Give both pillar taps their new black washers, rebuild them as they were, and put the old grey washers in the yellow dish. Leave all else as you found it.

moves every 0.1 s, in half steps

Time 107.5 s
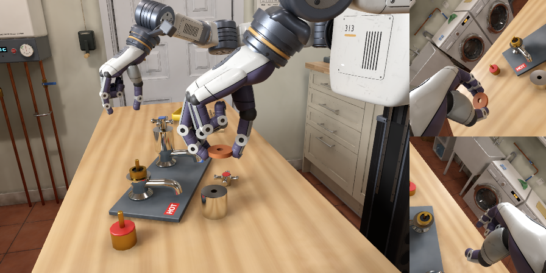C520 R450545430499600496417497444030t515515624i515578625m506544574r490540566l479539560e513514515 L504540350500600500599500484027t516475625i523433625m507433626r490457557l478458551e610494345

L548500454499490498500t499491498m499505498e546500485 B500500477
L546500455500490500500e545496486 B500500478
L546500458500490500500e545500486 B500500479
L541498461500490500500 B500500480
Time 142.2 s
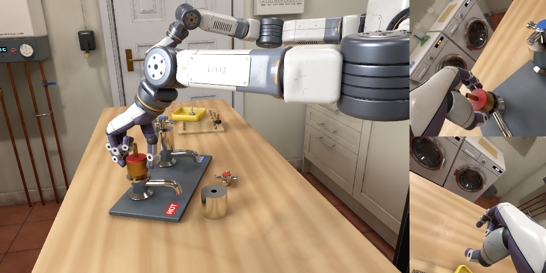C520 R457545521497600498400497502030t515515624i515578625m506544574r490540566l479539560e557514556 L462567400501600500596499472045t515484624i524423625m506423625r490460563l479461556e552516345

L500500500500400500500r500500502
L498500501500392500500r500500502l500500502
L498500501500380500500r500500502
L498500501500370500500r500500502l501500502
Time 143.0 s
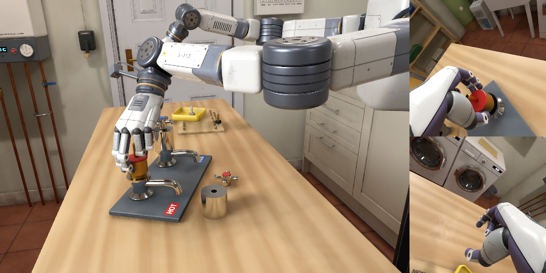C520 R457545521497600498400497502030t515515624i515578625m506544574r490540566l479539560e557514556 L462567400499600501524500597045t515483624i524423625m506423625r490460566l479461559e533518369

L504504502499394496500e457470593
L503500500499426498500
L502496499500462500500e489480531
hold
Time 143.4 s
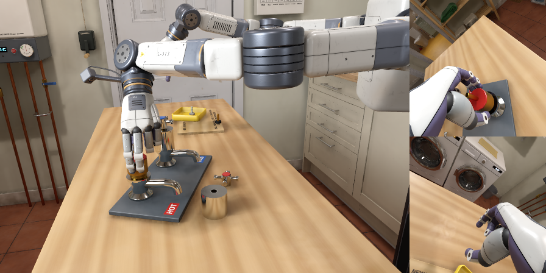C520 R457545521497600498400497502030t515515624i515578625m506544574r490540566l479539560e557514556 L462567401500600500482500598045t515483624i524423625m506423625r490460566l479461559e527514382

hold
hold
hold
Lt500499500i500501500m500501500
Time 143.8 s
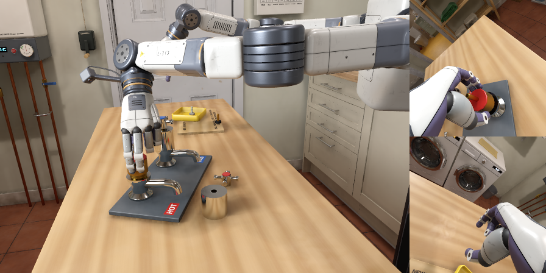C520 R457545521497600498400497502030t515515624i515578625m506544574r490540566l479539560e557514556 L462567400500600500482500598045t515483624i524423625m506423625r490460566l479461559e527514382

L501500502500502500500t500495500i500505500m500505500
L500500500e497490500
L500500500500506500500t500495500i500505500m500505500e500486497
L498500501500512500500t500501500i499500500m500505500e501488492
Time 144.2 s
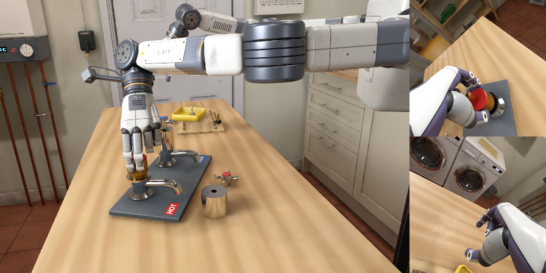C520 R457545521497600498400497502030t515515624i515578625m506544574r490540566l479539560e557514556 L462567401500600500485500599038t515480625i524427626m506428626r490460566l479461559e527512382

L500500500500536500500t500495499i499503499m500502499
L500500500500564500500t501487497i499507498m500505498r500499498l500500498
L500500500500598500500t500484497i500508499m500506498r500500497e535480421
L500500500500618500500m500507498r500500497l501500497
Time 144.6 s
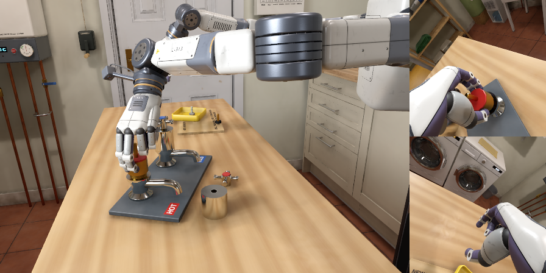C520 R457545521497600498400497502030t515515624i515578625m506544574r490540566l479539560e557514556 L462567401500600500532500595035t515479624i524428625m506428625r490460564l479461558e531510373

L502498499500628500500t500485497i499508499m500508498r500500497
L499498498500628500500t501482496i499508498m500509497r500500497l501499498
L499500498500632500500t501480495i499510498m500510497r500500497l500500498
L500500500501628502500t501478495m500510497r500500497l500500498
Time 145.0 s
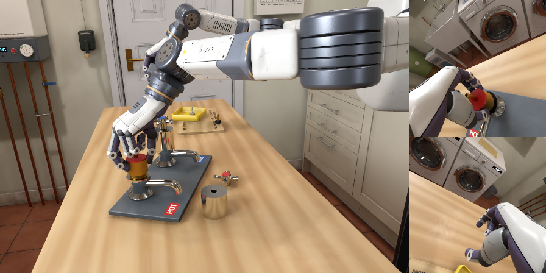C520 R457545521497600498400497502030t515515624i515578625m506544574r490540566l479539560e557514556 L462567401501600499593500538035t516478624i524429625m506429625r490460560l479460555e543510354

L502498499501618502500l500500498
L499498498503604500500r500499497l500499498
Re500500500 L499500498502596499500t500480494i498511497m500511496l500499498e526502475
L499498498503590500500
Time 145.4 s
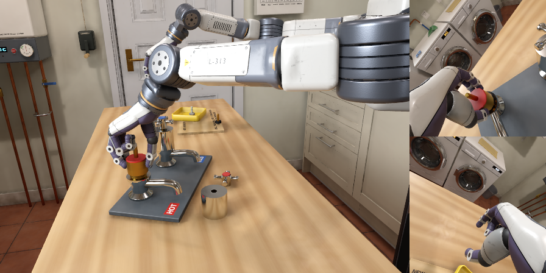C520 R457545521497600498400497502030t515515624i515578625m506544574r490540566l479539560e557514556 L462567401501600499595499469034t516478624i524428625m506428625r490459557l478459552e552511345

L499498498501588502500
L499498498501586502500r500499499l500499499
L497498500500588500500
L497498500500592500500e463540538
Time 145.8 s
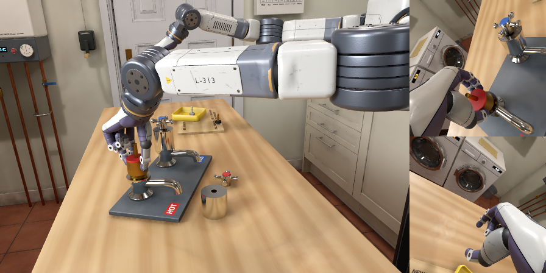C520 R458545521497600498400497502030t515515624i515578625m506544574r490540566l479539560e557514556 L462567400500600499563499422034t516478624i524429625m506428625r490458557l478458551e550514346

L497498500500600500500i499510498r499499499
L499500498502610499500
L500500500500614497500
L501500502500606497500
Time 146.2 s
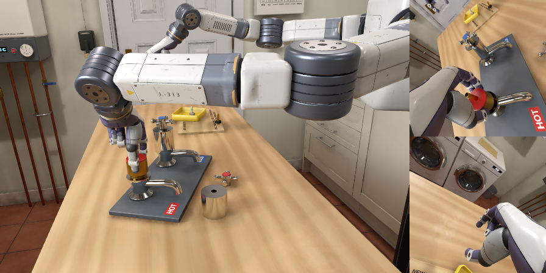C520 R458545521497600498400497502030t515515624i515578625m506544574r490540566l479539560e557514556 L462567400499600500498500400034t516478624i524428625m506428625r490458556l478458551e539519360

L501500502500584497500
L501498502499548498500
L501498502499518498500
hold
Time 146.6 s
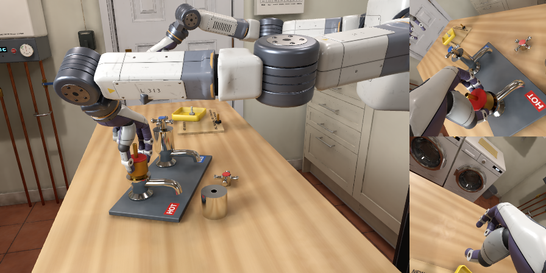C520 R457545521497600498400497502030t515515624i515578625m506544574r490540566l479539560e557514556 L462567400500600500469500405034t516478624i524429625m506428625r490458556l478458551e531518375

hold
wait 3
L501498502
hold
hold
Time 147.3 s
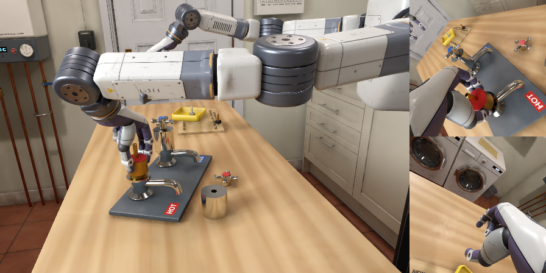C520 R457545521497600498400497502030t515515624i515578625m506544574r490540566l479539560e557514556 L462567400500600500469500405034t516478624i524429625m506429625r490458556l478458551e530518375

L501496502500498500500t500487498i499506499m500507498
L501496502500492500500t500498500i500501500m500501500
L501498502500466500500t500502500i500498500m500498500
L500498500500436500500t500503500i500496500m500496500e552508410
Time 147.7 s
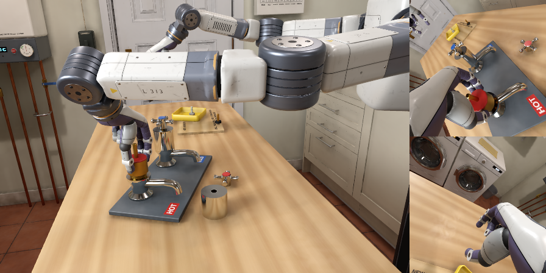C520 R457545521497600498400497502030t515515624i515578625m506544574r490540566l479539560e557514556 L462567401500600499482499402039t515481624i525427625m506427625r490458556l478458551e532519372

L502498499500404500500t501503500i500495500m500495500
L502500499501386502500i500497500m500497500e583494384
L502500499501386502500t500501500r500502502l500501501
L501498502501396502500i499500500r500502506l501502505
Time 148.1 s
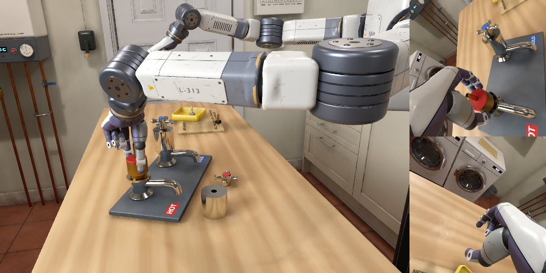C520 R458545521497600498400497502030t515515624i515578625m506544574r490540566l479539560e557514556 L462567400501600499550499414045t516483624i525424625m506424625r490459557l478459552e546518351

L501500502501406502500i499500500l500501504
L500500503501408502500l500501503
L500500500501410502500r500500502l500500502
L500498500501410502500r500500502
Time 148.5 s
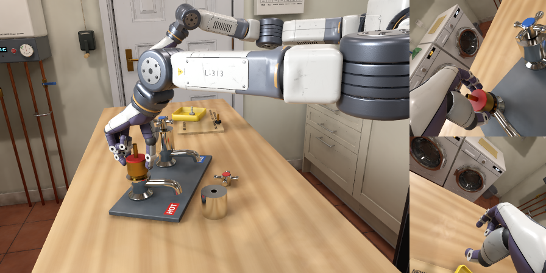C520 R457545521497600498400497502030t515515624i515578625m506544574r490540566l479539560e557514556 L462567401500600499590500457045t516483624i524424625m506424625r490460562l478460556e552515345

L500500500500406500500l501500502
L497500500500402500500r500500502
L497500500500394500500r500500502l501500502
L497502500500382500500r500500502e447498553
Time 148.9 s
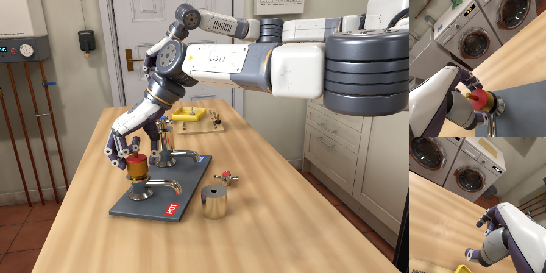C520 R457545521497600498400497502030t515515624i515578625m506544574r490540566l479539560e557514556 L462567401500600500598500522045t516483624i524424625m506424625r490460565l479460558e549515348

Re502494503 L498502501500370500500
L498500501499368498500l500501501
L498498501499366498500
L500502500499366498500
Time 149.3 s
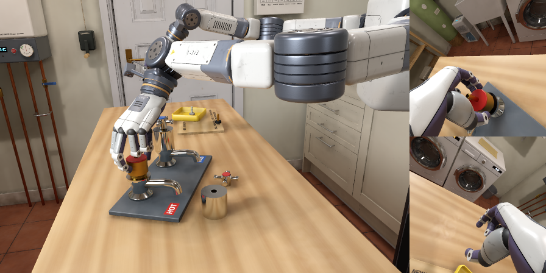C520 R458545521497600498400497502030t515515624i515578625m506544574r490540566l479539560e557513556 L462567401499600501547500588045t516483624i524424625m506424625r490460566l478461560e536515363

L503502500499374498500e444508608
Re499506498 L504504502499392496500e459482594
Re499508498 L504500502500424497500e470470570
L503498500499460498500
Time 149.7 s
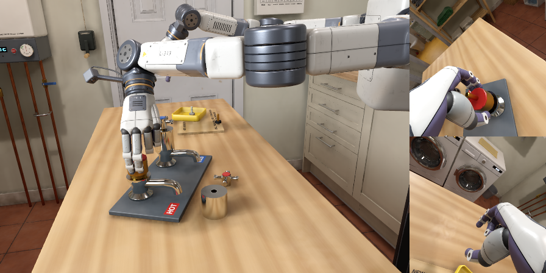C520 R457545521497600498400497502030t515515624i515578625m506544574r490540566l479539560e557514556 L462567401500600500485500599045t516483624i524424625m506424625r490460566l478461560e528513381

hold
hold
hold
hold
hold
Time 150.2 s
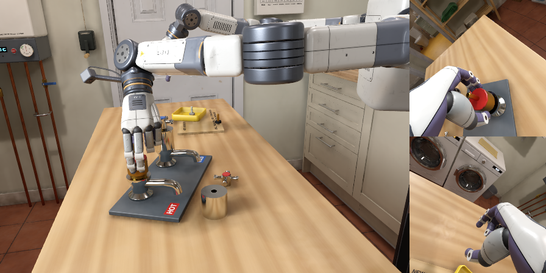C520 R457545521497600498400497502030t515515624i515578625m506544574r490540566l479539560e557514556 L462567401500600500482500598045t516483624i524424625m506424625r490460566l478461560e527513382

L497502500
hold
hold
hold
Lt499495500i500505500m500505500
